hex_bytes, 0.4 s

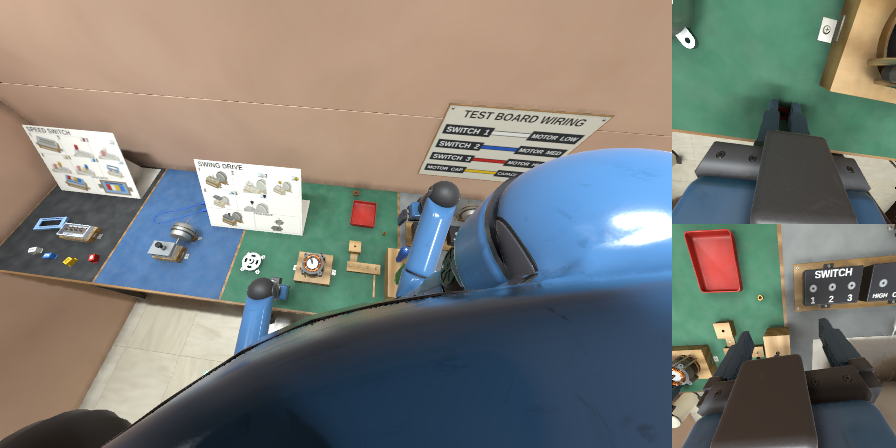R 280 692 395, 0 98 21, 100 0 -2, 94. L -210 883 194, 3 98 21, 99 0 -12, 17. Base. Camera 1740, 0 87 49, 100 0 0

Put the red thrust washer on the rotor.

800800800800800800000860816684800800800FFF800800800
